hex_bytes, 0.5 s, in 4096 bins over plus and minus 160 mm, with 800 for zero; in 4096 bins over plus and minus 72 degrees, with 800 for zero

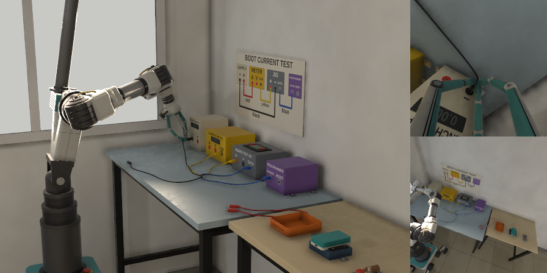R -104 646 2782, 34 93 16, -43 0 90, 1, tips 0 -14 198, 4 -1 200, -3 0 200. Base. Camera 695, 0 22 97, 100 0 0

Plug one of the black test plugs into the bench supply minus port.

8048007FD800800800EBC8006DF82D90B89C8736E789E86A800800800
